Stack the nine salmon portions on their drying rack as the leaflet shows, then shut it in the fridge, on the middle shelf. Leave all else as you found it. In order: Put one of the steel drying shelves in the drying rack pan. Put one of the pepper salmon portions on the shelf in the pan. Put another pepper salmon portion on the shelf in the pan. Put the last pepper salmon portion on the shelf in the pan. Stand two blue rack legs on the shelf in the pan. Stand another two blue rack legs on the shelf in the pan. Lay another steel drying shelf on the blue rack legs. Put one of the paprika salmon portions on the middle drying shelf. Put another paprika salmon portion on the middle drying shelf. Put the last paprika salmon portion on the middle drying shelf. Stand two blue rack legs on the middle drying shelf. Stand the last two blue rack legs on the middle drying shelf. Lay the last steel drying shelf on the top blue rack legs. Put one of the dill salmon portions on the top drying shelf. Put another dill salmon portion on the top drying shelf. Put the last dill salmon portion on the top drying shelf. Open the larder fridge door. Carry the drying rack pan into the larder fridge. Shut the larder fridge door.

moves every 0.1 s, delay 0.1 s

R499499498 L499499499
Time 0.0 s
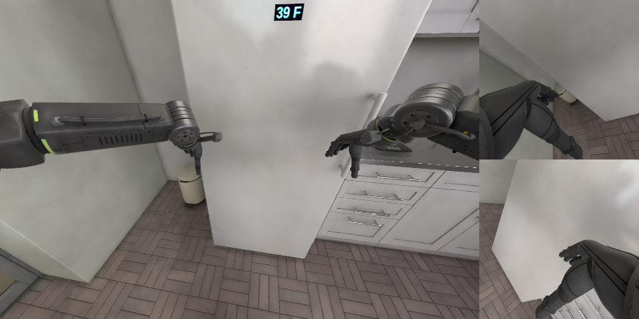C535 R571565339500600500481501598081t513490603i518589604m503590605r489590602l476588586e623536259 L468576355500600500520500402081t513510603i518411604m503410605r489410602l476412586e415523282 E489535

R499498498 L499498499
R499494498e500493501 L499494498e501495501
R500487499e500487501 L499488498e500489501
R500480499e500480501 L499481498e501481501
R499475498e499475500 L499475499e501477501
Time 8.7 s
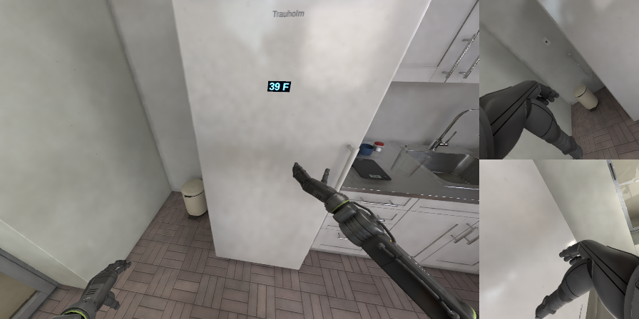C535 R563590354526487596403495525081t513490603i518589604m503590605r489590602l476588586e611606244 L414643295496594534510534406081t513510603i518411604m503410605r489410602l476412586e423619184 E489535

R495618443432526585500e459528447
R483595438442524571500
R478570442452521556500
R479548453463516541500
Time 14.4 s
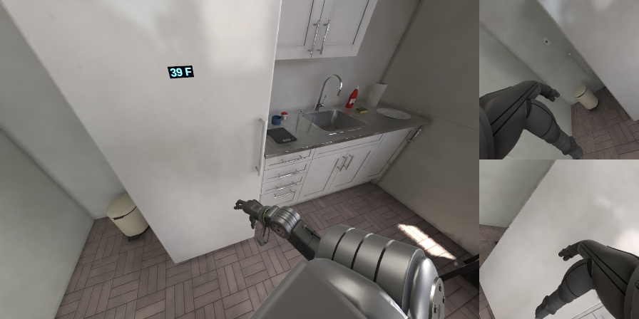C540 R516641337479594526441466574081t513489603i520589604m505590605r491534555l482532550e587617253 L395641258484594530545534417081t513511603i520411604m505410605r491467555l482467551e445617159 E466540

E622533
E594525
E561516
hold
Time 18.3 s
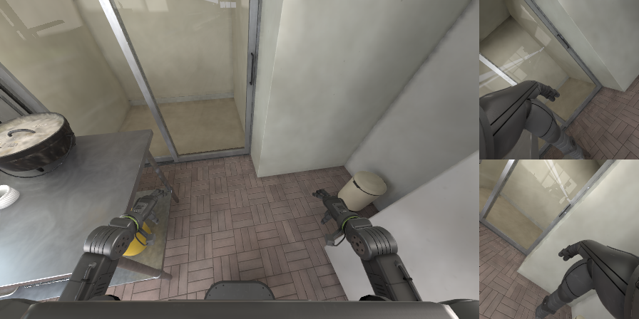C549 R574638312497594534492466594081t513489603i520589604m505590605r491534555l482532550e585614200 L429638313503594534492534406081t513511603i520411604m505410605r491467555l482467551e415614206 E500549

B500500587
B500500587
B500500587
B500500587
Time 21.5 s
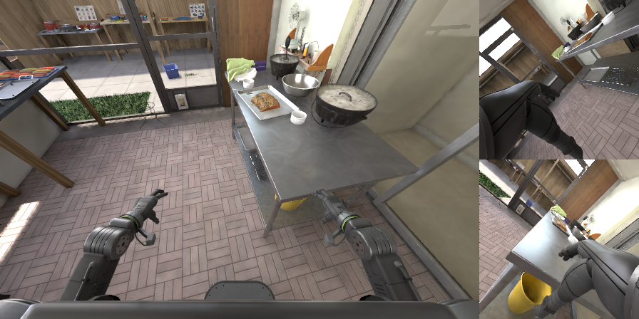C549 R574638312497594534492466594081t513489603i520589604m505590605r491534555l482532550e586614202 L429638313503594534492534406081t513511603i520411604m505410605r491467555l482467551e416614204 E500549

hold
hold
E508499
E530495
E562490
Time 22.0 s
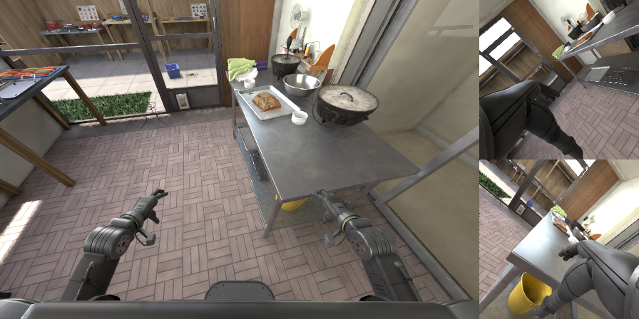C549 R574638312497594534493466594081t513489603i520589604m505590605r491534555l482532550e586614202 L430638314503594534491534406081t513511603i520411604m505410605r491467555l482467551e416614204 E500549

E596484
E621480
E632478
E627479
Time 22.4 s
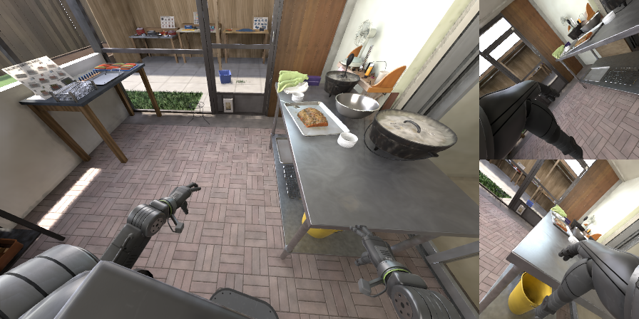C545 R598639281509594533525466591081t513489603i520589604m505590605r491534555l482532550e571615174 L462639332515594531460534415081t513511603i520411604m505410605r491467555l482467551e412615234 E520545

E607482
E574488
hold
hold
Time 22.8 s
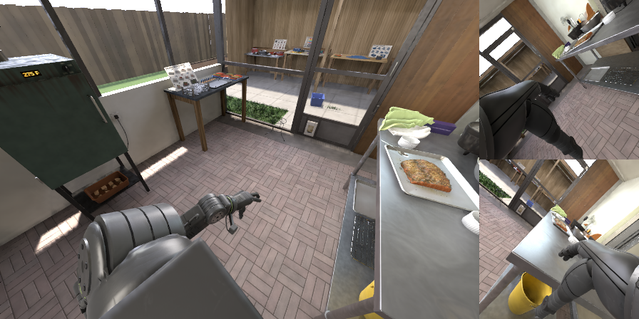C541 R611641229523594525565466568081t513489603i520589604m505590605r491534555l482532550e537617147 L515641337527594520425534444081t513511603i520411604m505410605r491467555l482467551e425617274 E548541

hold
hold
hold
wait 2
E492501
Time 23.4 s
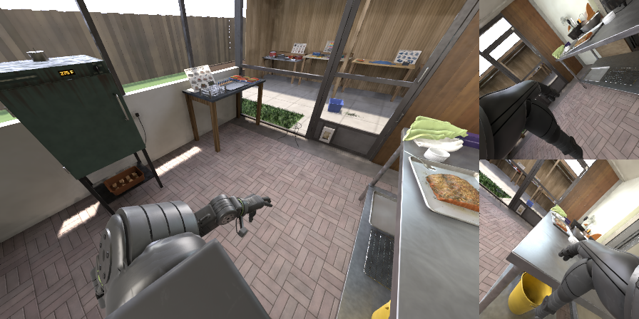C540 R611641222525594523569466564081t513489603i520589604m505590605r491534555l482532550e532617145 L522641336528594519421534448081t513511603i520411604m505410605r491467555l482467551e427617279 E552540

E470505
E437510
E404516
E379520
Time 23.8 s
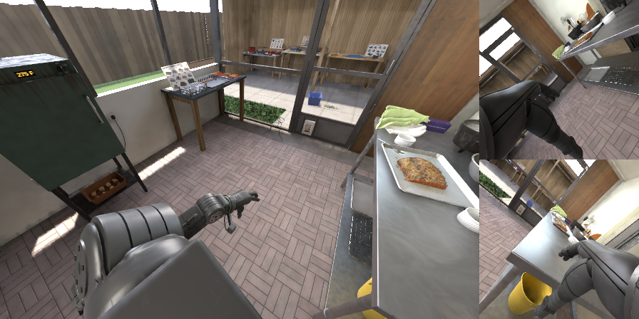C542 R610640240521594527558466574081t513489603i520589604m505590605r491534555l482532550e545617151 L504640338525594523431534437081t513511603i520411604m505410605r491467555l482467551e420617267 E543542

E368522
E373521
E393518
E426512
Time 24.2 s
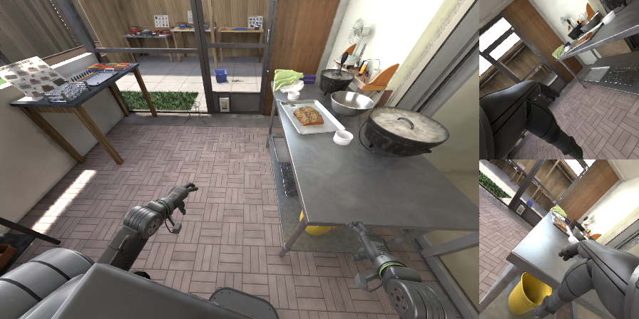C547 R588638296504594534510466594081t513489603i520589604m505590605r491534555l482532550e579615186 L447639325510594533474534410081t513511603i520411604m505410605r491467555l482467551e412615220 E511547

hold
hold
hold
hold
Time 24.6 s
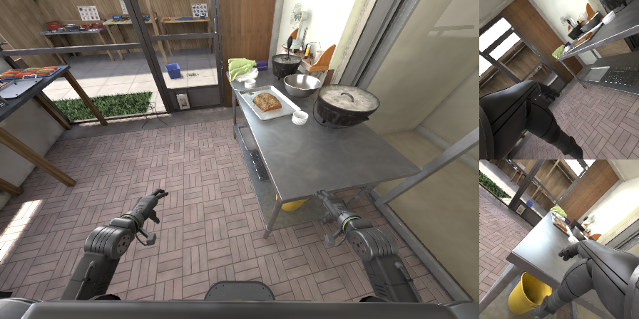C549 R574638312497594534492466594081t513489603i520589604m505590605r491534555l482532550e586614203 L429638313503594534491534406081t513511603i520411604m505410605r491467555l482467551e416614204 E500549

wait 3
B501501503
B504502509
B508504519
B513507529
